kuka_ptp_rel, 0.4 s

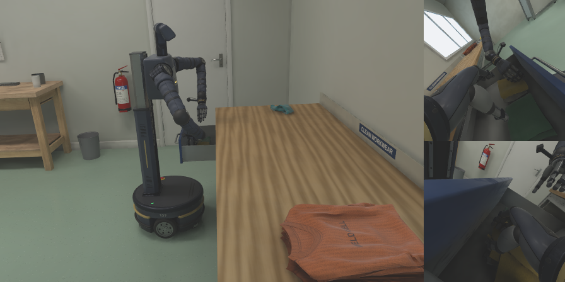R joints 34 44 -98 97 118 -32 -90, 200 -63 623, -27 27 -92, -19 93 32, 34, tips 15 23 124, 21 72 125, 4 73 125, -12 70 121, -27 72 109. L joints 85 58 -145 126 42 11 1, 263 112 769, 1 -37 -93, -3 93 -37, 96, tips 15 12 123, 21 -101 126, 4 -106 125, -13 -107 122, -27 -102 103. Torso joints 664. Base. Camera 479 -2319 1490, -5 94 -34, 100 4 -4

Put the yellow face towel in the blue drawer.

R: PTP_REL {A1 1.19, A2 -0.13, A3 -1.02, A4 0.46, A5 0.40, A6 0.49, A7 0.50}
R: GRIP(11.9)
R: SET_thumb({thumb_x 0.0, thumb_y 8.9, thumb_z -2.2})
R: SET_index({index_x 0.0, index_y -6.3, index_z -0.6})
R: SET_middle({middle_x 0.5, middle_y -4.8, middle_z -0.5})
R: SET_ring({ring_x 0.1, ring_y -3.1, ring_z -0.1})
R: SET_little({little_x 0.0, little_y -2.8, little_z 0.0})
